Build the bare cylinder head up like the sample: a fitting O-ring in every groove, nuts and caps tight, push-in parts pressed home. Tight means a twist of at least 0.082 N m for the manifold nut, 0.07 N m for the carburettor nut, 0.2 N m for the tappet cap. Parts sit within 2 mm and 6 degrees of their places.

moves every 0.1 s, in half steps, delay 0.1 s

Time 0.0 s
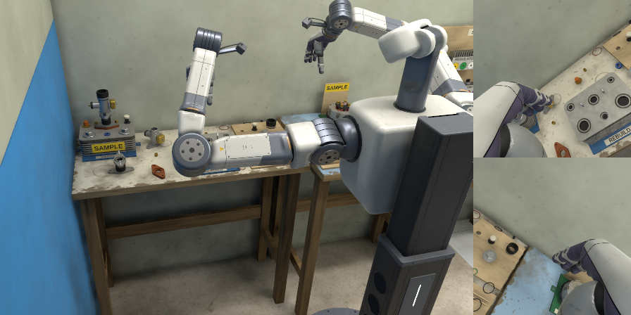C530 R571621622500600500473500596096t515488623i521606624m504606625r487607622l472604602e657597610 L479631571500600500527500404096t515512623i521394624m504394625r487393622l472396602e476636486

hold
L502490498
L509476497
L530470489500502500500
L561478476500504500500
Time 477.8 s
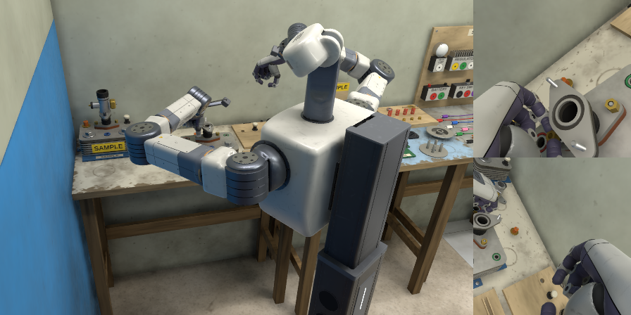C530 R530642621500600501423500563012t517528607i517566608m507544574r490540566l479539559e624628615 L468689612499600504526505404002t518466606i519443608m506455562r490457556l478458551e443641509

L500510500
L500508500
hold
L502502500
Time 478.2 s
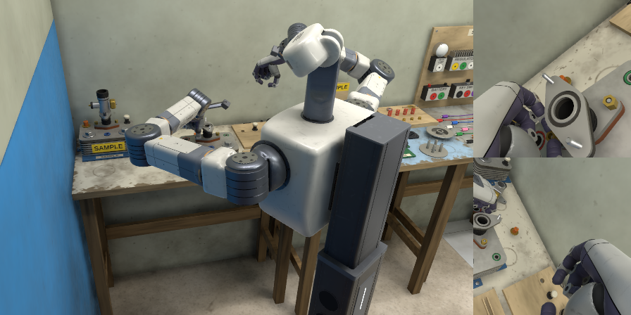C530 R530642621500600501423500563012t517528607i517566608m507544574r490540566l479539559e624628615 L468691612499600504526504404002t518466606i519443608m506455562r490457556l478458551e443642509

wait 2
Lt501497499i501504498
Lt500500501i500501500
Lt500502500i500498500
Lt500505501i499496500
Lt500505500i499495500
Lt500503500i499495500m500500501
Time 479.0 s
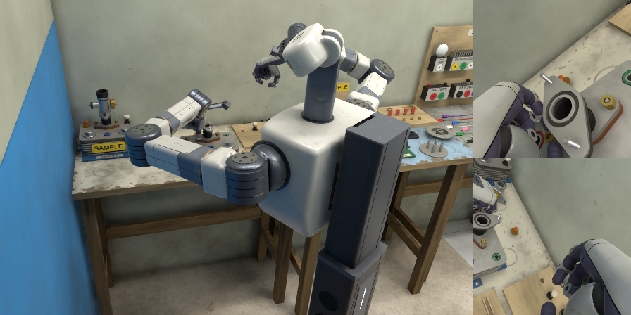C530 R530642621500600501423500563012t517528607i517566608m507544574r490540566l479539559e624628615 L468691612499600504526504404007t518469607i519440608m506455562r490457556l478458551e443642509

Lt500499499m500501505r500501502l500501501
Lm500502507r500502506l500502505
L498500500500500498500t500499500i500500499m500501508r500502504l500501504
L498500502501500494500m500500506r500502506l501501506
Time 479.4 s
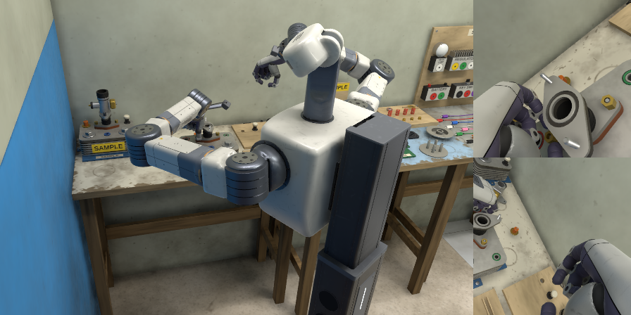C530 R530642621500600501423500563012t517528607i517566608m507544574r490540566l479539559e624628615 L468691612499600504526504404008t518470606i518436608m506457568r490458559l478460554e443642509

L498500500502500488500m500500505r500501505
L500498500503500482500m500500503l501501504
L500498500504500476500l500500502
L500500500505500472500r500500501l500500501
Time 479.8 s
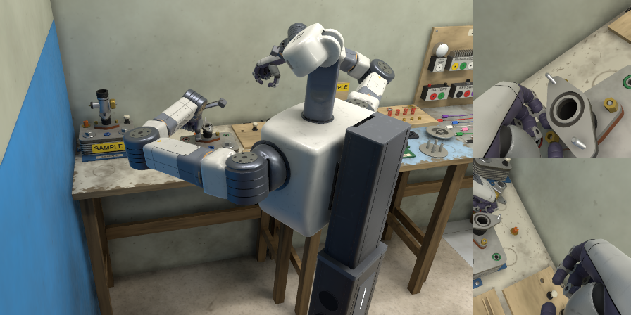C530 R530642621500600501423500563012t517528607i517566608m507544574r490540566l479539559e624628615 L468691612508599506526503404008t518470606i518437608m506457574r490460565l479461559e442644507

L498500500505500470500r500500501
L498500500504500474500
L500500500504500478500
L500500500503500484500
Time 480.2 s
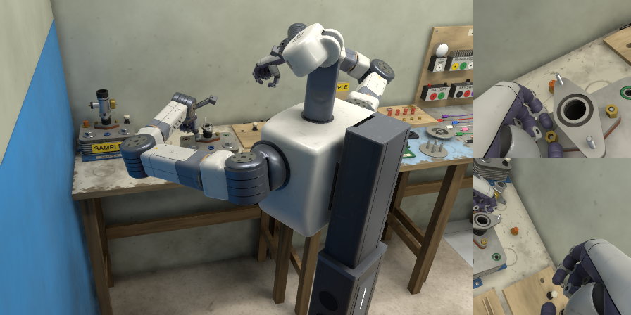C530 R530642621500600501423500563012t517528607i517566608m507544574r490540566l479539559e624628615 L469690612528596509527501404008t518470606i518437608m506457574r490460566l478461559e440649504

L500502500502500490500
L500500500
L500500500500500498500
hold
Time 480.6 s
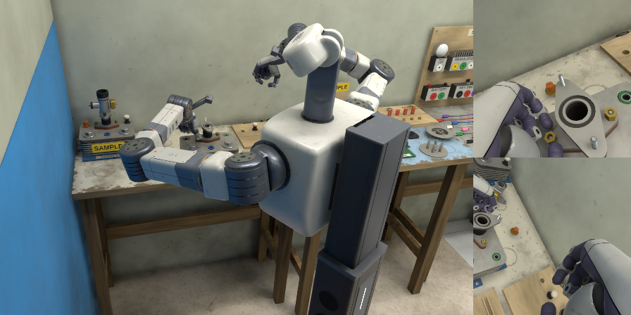C530 R530642621500600501423500563012t517528607i517566608m507544574r490540566l479539559e624628615 L469691612532594510527501404008t518470606i518437608m506457574r490460566l478461559e440650503

hold
L510500502t500499500
L517500505t500496499i500503499m500500499r500500499
L518500515t500499500i499500500m500499500r500500501
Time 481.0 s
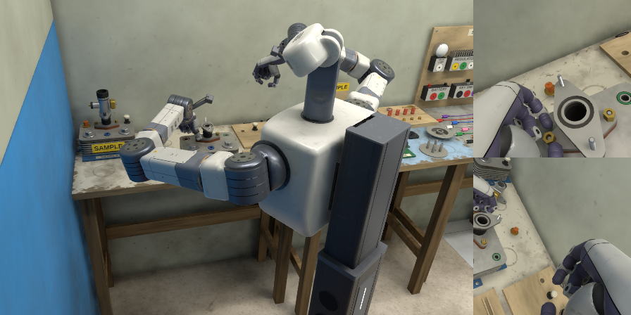C530 R530642621500600501423500563012t517528607i517566608m507544574r490540566l479539559e624628615 L470691612533594510527501404008t518470606i518437608m506457574r490460566l478461559e440651503

L504500521t500496498i500504498m500500499r500500499l501500499
L476500510t500501500i500500501m500500501r500500501l501500500e501492506
L451500492t500498499i500503499m500500499r500500499e487492483
L459500469500500500500t499500500i500499501m500500501r500500501l500500501
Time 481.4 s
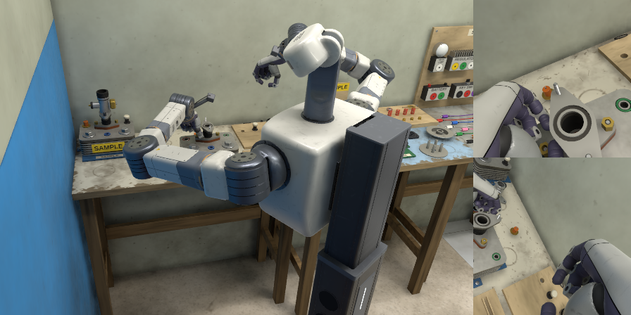C530 R530642621500600501423500563012t517528607i517566608m507544574r490540566l479539559e624628615 L470691615533594509526500404006t521469607i518439607m507457574r490460566l479461559e442650506

L479502456t494498499
L519504475t494497499
L552502505t499499500
L547498532
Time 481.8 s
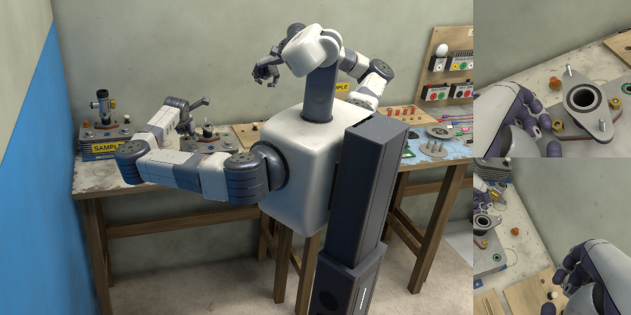C530 R529642621501600501423500563012t517528607i517566608m507544574r490540566l479539559e624628615 L467691609532594510528501404006t517468606i518437607m507457574r490460566l479461560e438650500

L525500543t501500500
L470500523
L444500496
L457502468
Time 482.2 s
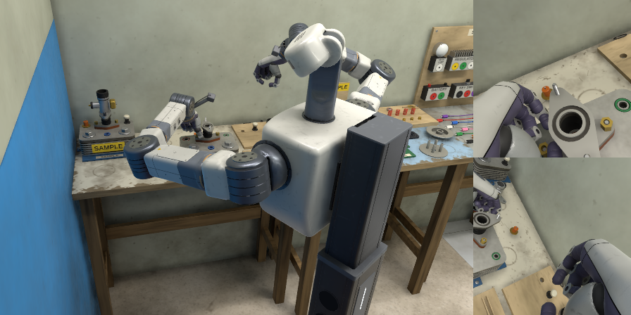C530 R530642621500600501423500563012t517528607i517566608m507544574r490540566l479539559e624628615 L470691615533594509526500403007t520470607i518438608m507457574r490460567l479461560e442650506

L481502458e473496459
L526500476t497496498
L554500505t499499499
L545498532
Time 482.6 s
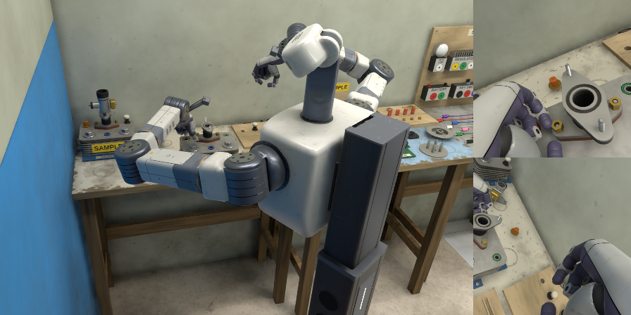C530 R529642621500600501423500563012t517528607i517566608m507544574r490540566l479539559e624628615 L468691609533594510527501404007t517468606i517435608m507457574r490460567l479461560e438650500

L518502540i501504499
L468500523
L446500495
L457502468
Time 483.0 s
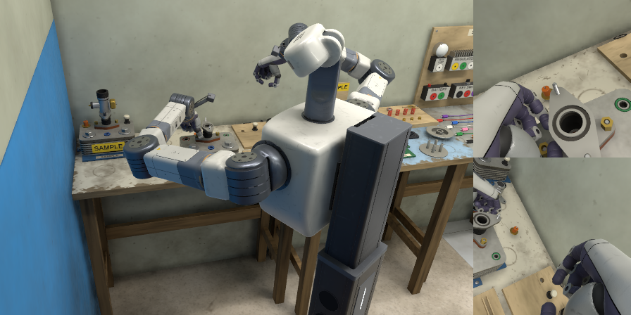C530 R530642621500600501423500563012t517528607i517566608m507544574r490540566l479539559e624628615 L470691615533594509526500403007t520470607i518438608m507457574r490460567l479461560e442650506

L479502458
L526500476
L554500503t500499500e508496514
L548500530i500501500e520490536
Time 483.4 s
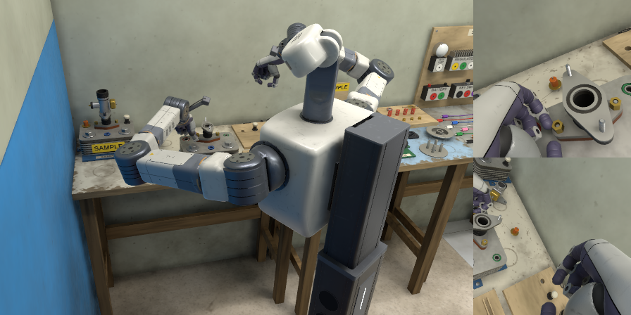C530 R529642621500600501423500563012t517528607i517566608m507544574r490540566l479539559e624628615 L468691609533594510528501404007t517468606i518436608m507457574r490460567l479461560e438651500

L519502542e524492539
L468500523e508496514
L444500496e492502488
L457502468
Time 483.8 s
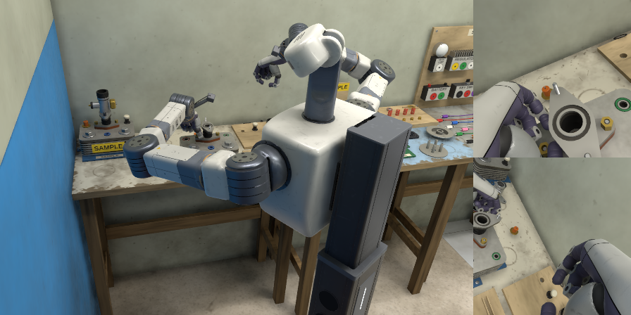C530 R530642621500600501423500563012t517528607i517566608m507544574r490540566l479539559e624628615 L470691615533594509526500403007t520470608i518438608m507457574r490460567l479461560e442649506

L481502458
L526500478t497496498
L554502505t499499500
L545500532
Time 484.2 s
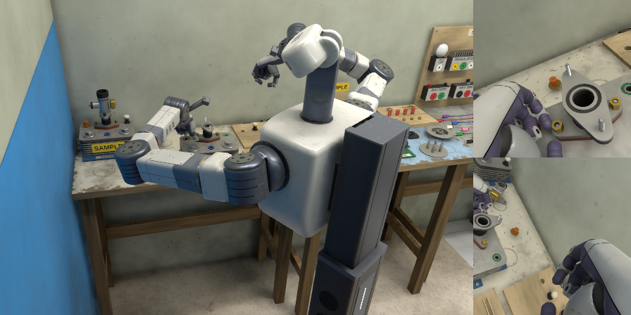C530 R529642621500600501423500563012t517528607i517566608m507544574r490540566l479539559e624628615 L468691609533594510528501404006t517467606i517436609m507457574r490460567l479461560e438650500

L518500540t500501500
L468498523
L444500496
L457502468
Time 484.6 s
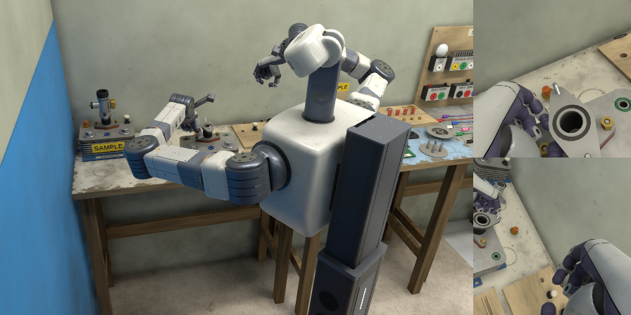C530 R530642621500600501423500563012t517528607i517566608m507544574r490540566l479539559e624628615 L470691615533594509526500403008t520470608i518438608m507457574r490460567l479461560e442650506

L481502458t496496498e473494459
L526502476t497496498e489494484
L554500505t500499500
L546500530
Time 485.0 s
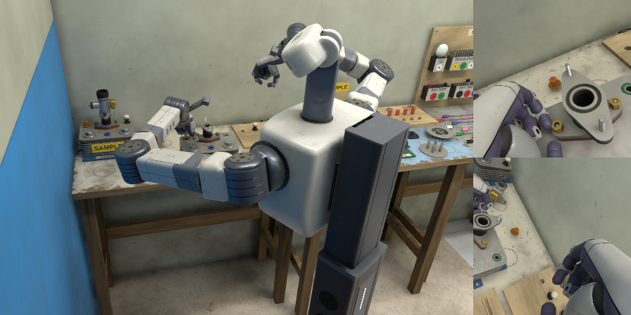C530 R529642621500600501423500563012t517528607i517566608m507544574r490540566l479539559e624628615 L469691610533594510527501404007t517468606i517435609m507457574r490460567l479461560e439650501

L518502540
L468500523
L446500497
L458502471t500499499
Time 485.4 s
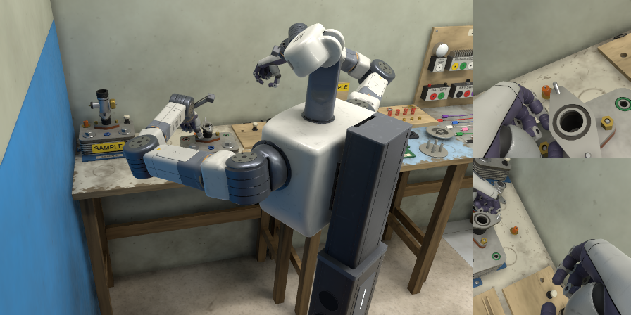C530 R530642621500600501423500563012t517528607i517566608m507544574r490540566l479539559e624628615 L470691615533594509526500403008t520470608i518438608m507457574r490460567l479461560e442650506

L481500458t495496498
L526500476t496496497
L554502503t499499499
L546500530
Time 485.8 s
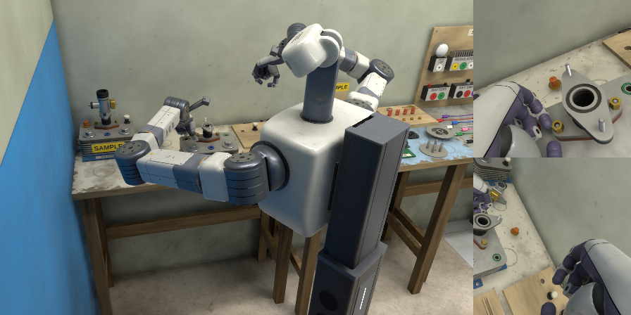C530 R529642621500600501423500563012t517528607i517566608m507544574r490540566l479539559e624628615 L468691609533594510528501404006t517467606i517436609m507457574r490460567l479461560e438651500

L519502542
L470498523e507490515
L444500496
L455500468
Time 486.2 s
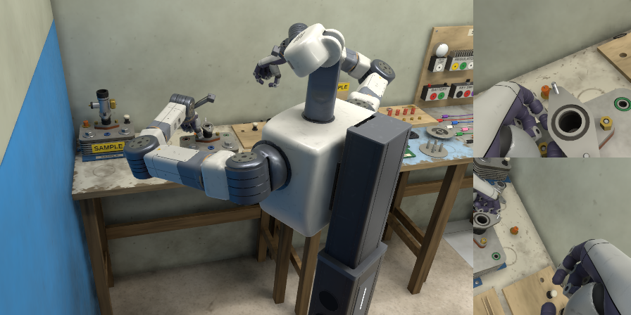C530 R530642621500600501423500563012t517528607i517566608m507544574r490540566l479539559e624628615 L469691614533594509526500403008t522471608i518438608m507457574r490460567l479461560e441650505

L479502458
L524502478
L554502505
L546498530
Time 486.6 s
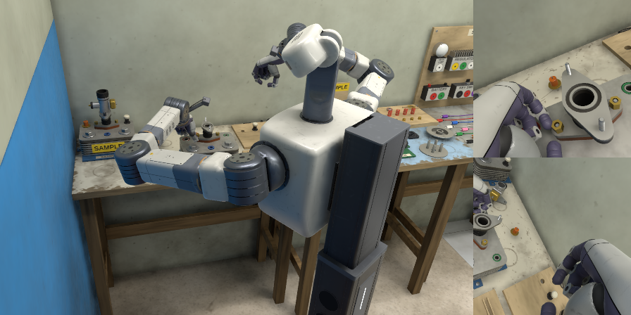C530 R529642621501600501423500563012t517528607i517566608m507544574r490540566l479539559e624628615 L469691610533594510527501404007t517468606i517435609m507457574r490460567l479461560e439651501

L518500540
L470498523
L444500496
L456502470
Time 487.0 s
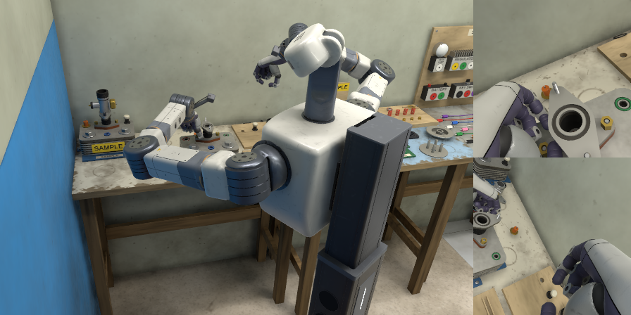C530 R530642621500600501423500563012t517528607i517566608m507544574r490540566l479539559e624628615 L470691615533594509526500403007t520469607i518438608m507457574r490460567l479461560e442650506

L479502458e473496459
L524502476t496497498
L554502503t500499500
L545500532
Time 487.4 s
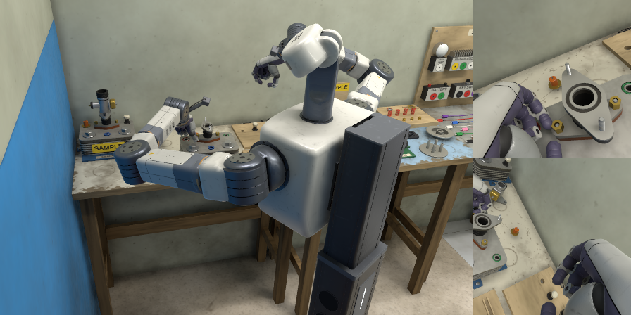C530 R529642621501600501423500563012t517528607i517566608m507544574r490540566l479539559e624628615 L469691610533594510527501404007t517468606i517435609m507457574r490460567l479461560e439650501

L519500542
L470500523
L446500495
L457502468
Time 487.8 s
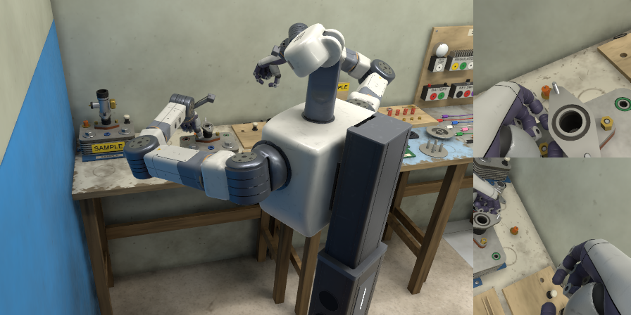C530 R530642621500600501423500563012t517528607i517566608m507544574r490540566l479539559e624628615 L470691615533594509526500403007t520469607i518438608m507457574r490460567l479461560e442650506

L479500458t495497498
L524500476t496496497
L554502503t499499499e508496514
L548502530e520490536
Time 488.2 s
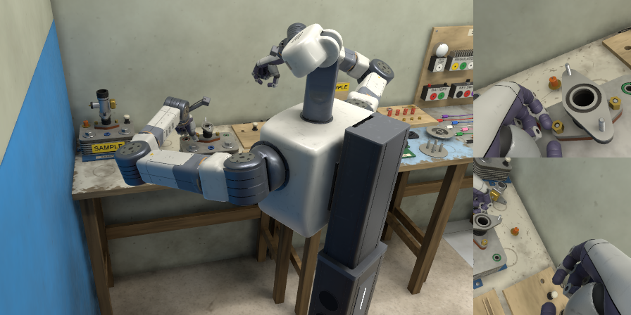C530 R529642621500600501423500563012t517528607i517566608m507544574r490540566l479539559e624628615 L468691609533594510528501404006t517467606i517436609m507457574r490460567l479461560e439651500

L519502542t501501501e524492539
L468498523e508498512
L444500496
L457502468
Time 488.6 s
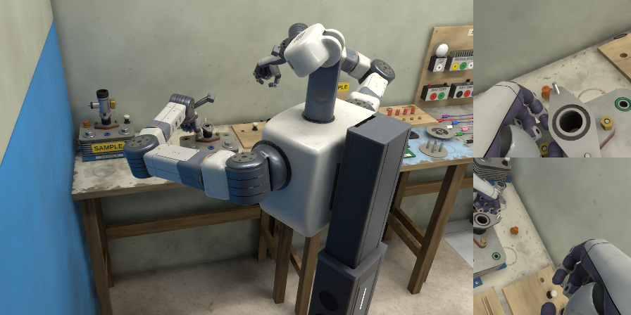C530 R530642621500600501423500563012t517528607i517566608m507544574r490540566l479539559e624628615 L470691615533594509526500403008t520470608i518438608m507457574r490460567l479461560e442650506

L477502457t495496498
L499500469t497496498
L504502487t499499499
hold
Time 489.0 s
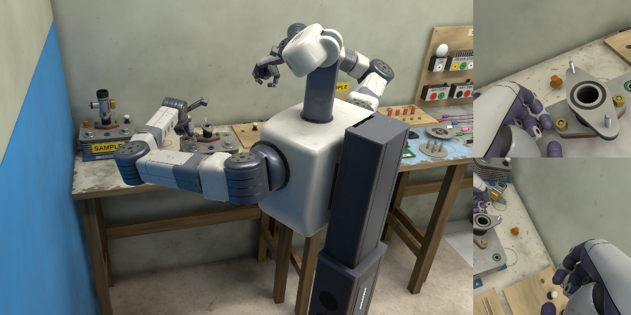C530 R529642621500600501423500563012t517528607i517566608m507544574r490540566l479539559e624628615 L466691608533594510527501404005t517468606i518438608m507457574r490460567l479461560e438651499

hold
hold
L527500507
L552500517
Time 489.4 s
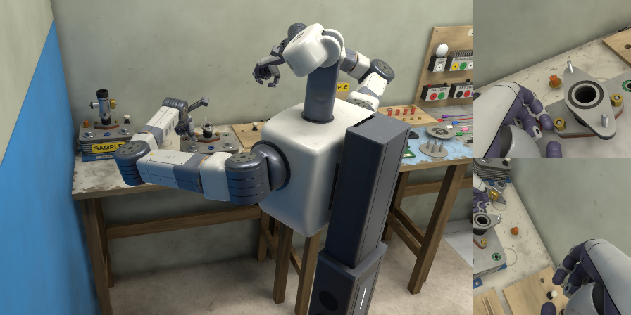C530 R530642621500600501423500563012t517528607i517566608m507544574r490540566l479539559e624628615 L466692608533594509527500404006t517468606i518438608m507457574r490460567l479461560e438651499

L547498534
L519500542
L470498523
L446500495t501500500
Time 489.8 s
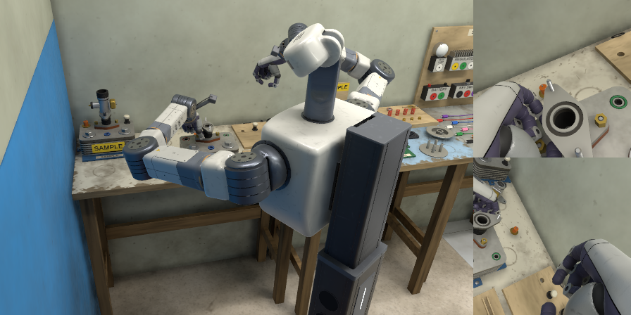C530 R530642621500600501423500563012t517528607i517566608m507544574r490540566l479539559e624628615 L472691615533594509526500404006t517468606i518438608m507457574r490460567l479461560e442651505

L457502468t500499500e476496465
L479502458
L524500478t496497498
L554500505t499499500
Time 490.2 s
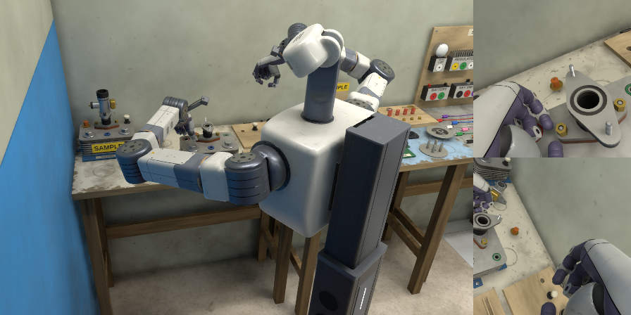C530 R529642621500600501423500563012t517528607i517566608m507544574r490540566l479539559e624628615 L466691609533594510527501404006t518468607i518438608m507457574r490460567l479461560e439650501

L545500532500494500500
L518502540500488500500
L468500519500484500500
L445498491500484500500t501499499
